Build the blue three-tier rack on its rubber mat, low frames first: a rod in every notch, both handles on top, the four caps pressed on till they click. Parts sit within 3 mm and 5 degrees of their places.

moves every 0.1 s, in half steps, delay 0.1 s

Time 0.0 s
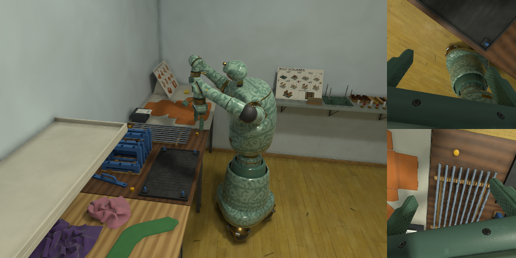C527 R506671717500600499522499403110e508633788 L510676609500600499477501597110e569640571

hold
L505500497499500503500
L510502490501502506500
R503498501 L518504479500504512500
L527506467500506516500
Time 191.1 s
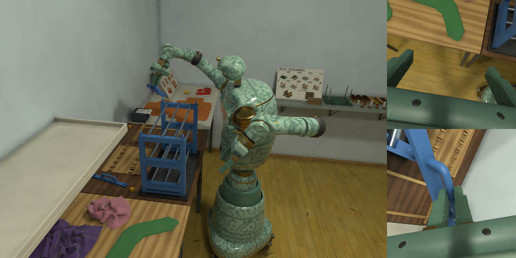C527 R445638664463589472426454451011e507613733 L530664494438578495512515598110e631633524

R550498479491466500500
R550500479489466501500
R551500481490468503500
R551500481490468503500
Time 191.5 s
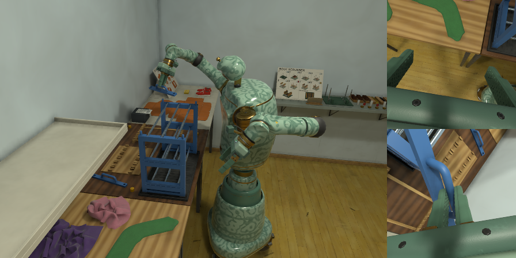C527 R455638659470586459441449438011e509617738 L530664494438578495512515598110e631633524

R553500480490468506500
R551502481488468507500
R551502481486468508500
R548502480486470508500
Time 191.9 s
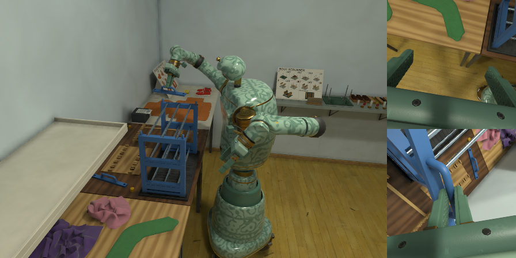C527 R467638654478580445461441429011e512623744 L530664494438578495512515598110e631633524

R548504480487470510500
R548508483487472510500
R541512484489476509500e512520518
R533516489490482508500e512514514
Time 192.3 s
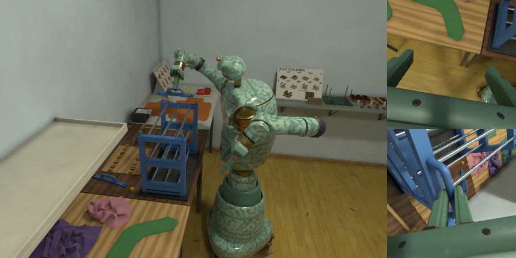C527 R476639651485574435479433429011e513627747 L530664494438578495512515598110e631633524

R521516493493488504500
R511514496497494502500
R503508498
hold
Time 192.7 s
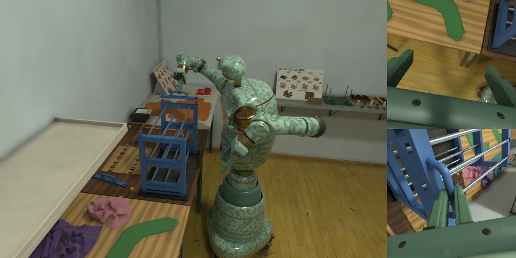C527 R481642649488570430488429431011e515630749 L530664494438578495512515598110e631633523

hold
R501502502498500501500
R503506501
R503512501497500502500
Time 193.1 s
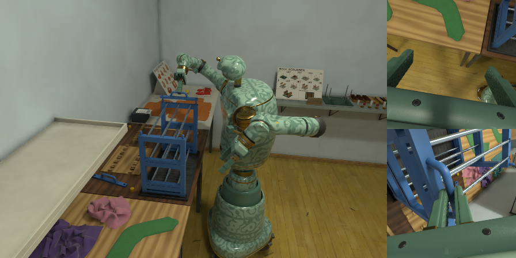C527 R481643649488570429489428431011e515630749 L530664494438578495512515598110e631633523

R503518501
R503524501497500499500
R501526502
R501522502
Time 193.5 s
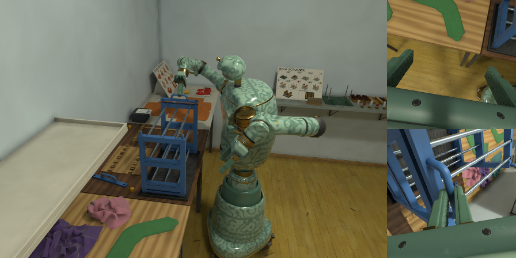C527 R482648649488568428489427433011e516633751 L530664494438578495512515598110e631633523

R503514501
R503508501
hold
hold
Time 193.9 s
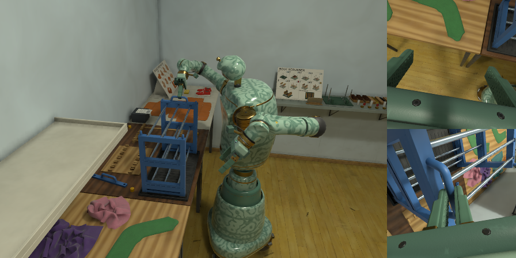C527 R482650649488568428488427433011e517635752 L530664494438578495512515598110e631633523

hold
R502500499501500502525
hold
hold
hold
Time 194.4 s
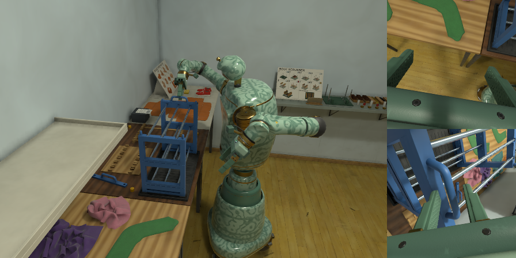C527 R482651649488568428489427433036e517635752 L530664494438578495512515598110e631633523

R500496504
R500490509
R503484514
R504482516
R503482517
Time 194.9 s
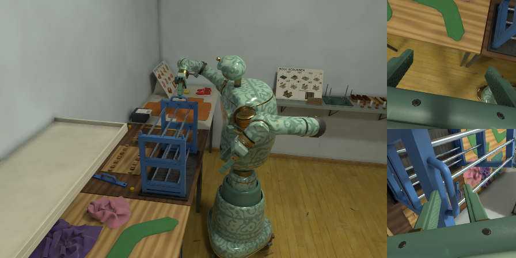C527 R482648651488568428489427433036e519634753 L530664494438578495512515598110e631633523

R503482517
R502486512
hold
hold
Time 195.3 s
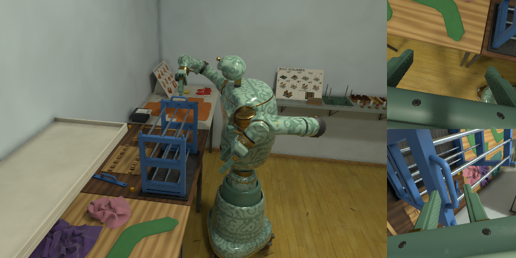C527 R483645654488568428489427433036e520634754 L530664494438578495512515598110e631633523

hold
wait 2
R503490501e496500497 L503490501e502484503
R503474501e491498496 L503474501e505462504
R503458501e489490492 L504458500e505444502
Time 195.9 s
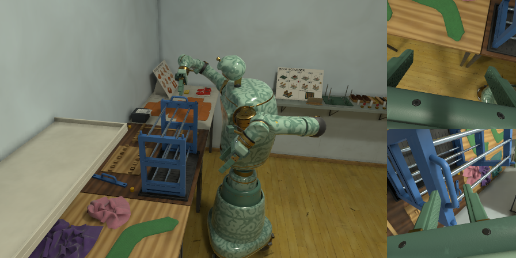C527 R483645654488568428489427433036e520634754 L530663494438578495512515598110e631632524

R503448501501500502500e489482488 L502448499e505434502
R502452499e492478490 L502452499e504438500
R499460498e496476493 L500462500e505448497
R499460498e498474492 L500460500e505450497
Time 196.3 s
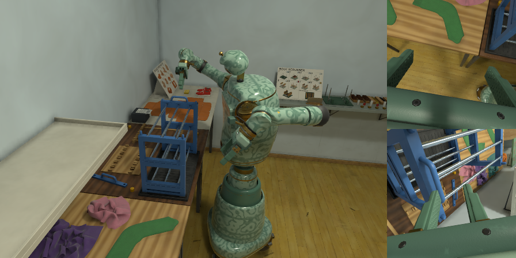C527 R483635654487568428489427432036e518631752 L531653494438578495512515598110e632619524

R500460500e499474494 L500460500e504450495
R500462500e500474496 L500462500e504450495
R500462500e499474494 L498462501e504450495
R500464500e499476494 L498462501e503450496
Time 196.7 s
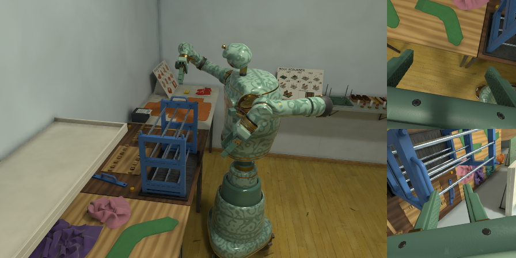C527 R483625654487568428490427432036e517624750 L531644494438578495512515598110e633605523

R497472499499500498500e500480496 L498470501e502452495
R497486499e500492496 L500486500e502468495
Re500502500
R500500500 L500500500
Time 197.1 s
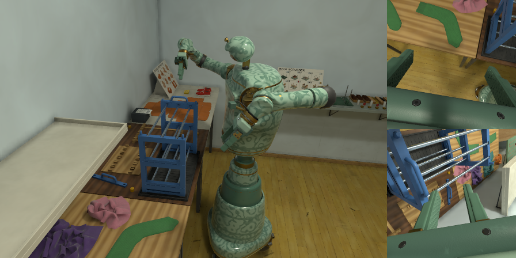C527 R483621654488568428489427433036e517621749 L530639494438578495512515598110e633598522

hold
hold
hold
B501501504
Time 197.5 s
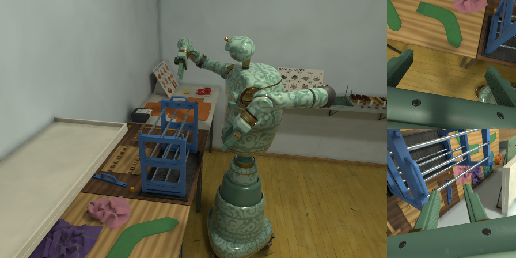C527 R483621654488568428489427433036e517621749 L530639494438578495512515598110e633599522

B505502513
B509503525
L496500497 B513505537
B517507547
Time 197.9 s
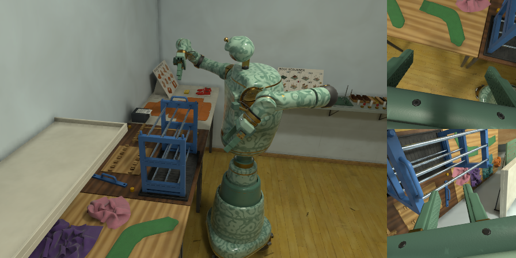C527 R480621650490568427492427432036e511621745 L534639491438578493508515598110e635598523

B520508556
B523510564
B526511571
B528512576
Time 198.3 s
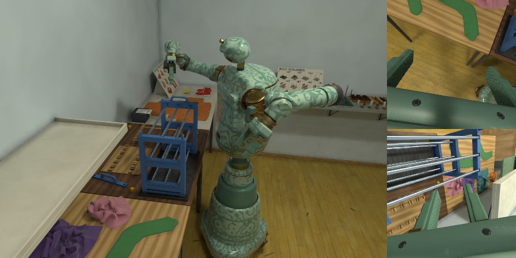C527 R470621628502568427503427432036e485621728 L548639480440578483492515598110e643598528

B528512579
B528512580
B528513580
B528512577
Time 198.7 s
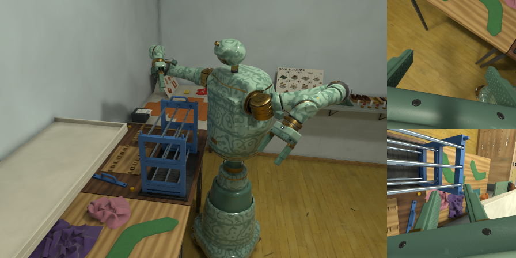C527 R462621595519568429518427434036e454621696 L572639470445578470470515594110e654598538

B526511573
B524510567
B522509559
B519508552
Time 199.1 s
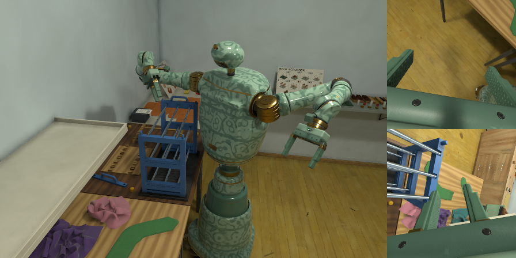C527 R462621561535568436533427440036e428621652 L599639465454578458448515584110e662598552

B515506541
B511504530
B507503519
hold
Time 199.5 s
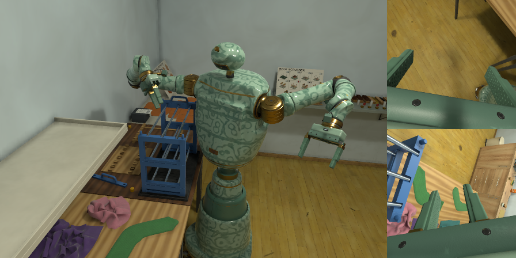C527 R465621545542568440539427444036e423621637 L611639464459578453440515578110e664598556

hold
hold
hold
hold
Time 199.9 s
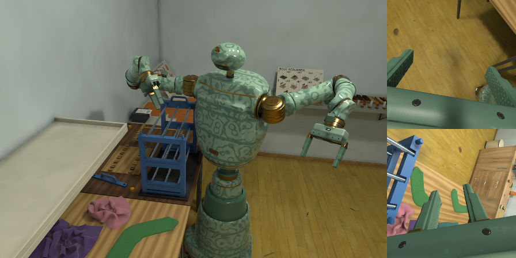C527 R465621544543568441540427445036e422621634 L613639465460578452439515577110e665598557

hold
hold
R498500501
R491506505504502500500
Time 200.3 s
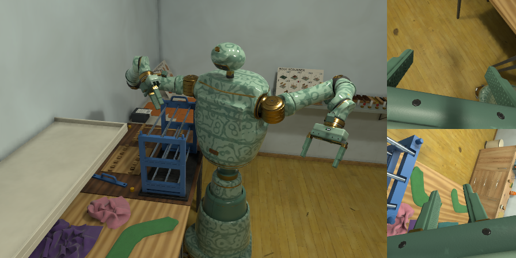C527 R465621544543568441540427445036e422621635 L613639464460578453439515578110e665598557

R482514508508506498500
R468526513512510498500
R453540519520512498500
R438552525525518500500
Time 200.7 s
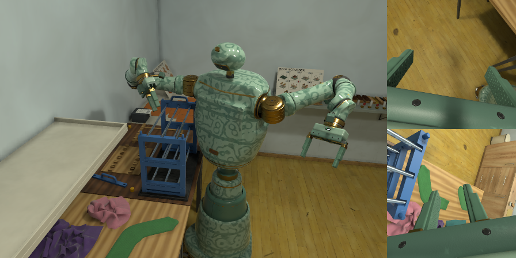C527 R458626546540573445535432436036e422622638 L613639465459578453439515578110e665598557

R430556527527522499500
R427560529530522500500
R425562530530522500500
R425566530529524502500
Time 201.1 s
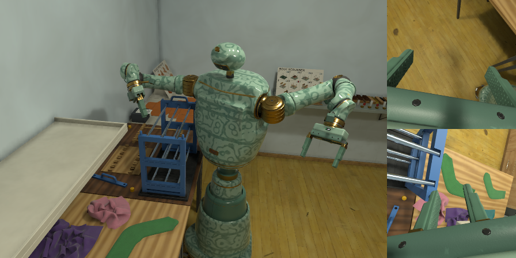C527 R445638552534582454525445420036e423623642 L613639465459578453439515578110e665598557

R427570529527526503500
R430576527525524504500
R437580526523522504500
R440586524521522504500
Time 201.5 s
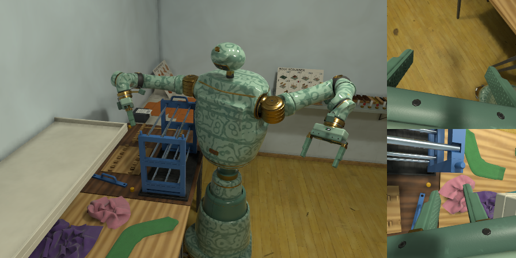C527 R430653558525590465510462408036e424625645 L613639465459578453439515578110e665598557

R442590523519522505500
R445592521517520506500
R447594520516520505500
R445594521516520505500
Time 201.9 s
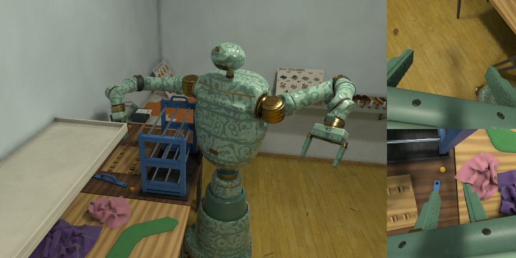C527 R417673562518595475496475403036e424629646 L612639465459578453439515578110e665598557

R446592523517520506500
R448594522516520507500
R447594520516520507500
R447592520516520507500
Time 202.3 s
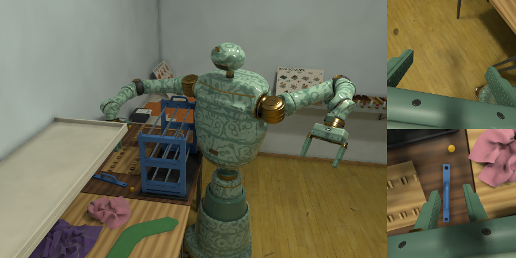C527 R405693567512598484482486403036e424634644 L612639465459578453439515578110e665598557

R447594520514520508500
R449592519513520511500
R451590518513518511500
R458582514511516508500
